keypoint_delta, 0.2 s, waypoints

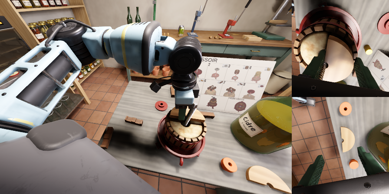R 406 257 24, 0 100 0, 16 0 99, 70. L 134 299 230, 19 98 -3, 17 0 99, 59. Base. Head 30 45. Camera 482, 0 71 71, 100 0 0

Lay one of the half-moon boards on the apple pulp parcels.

R500500500 L499507500500500490504500510 B500500500
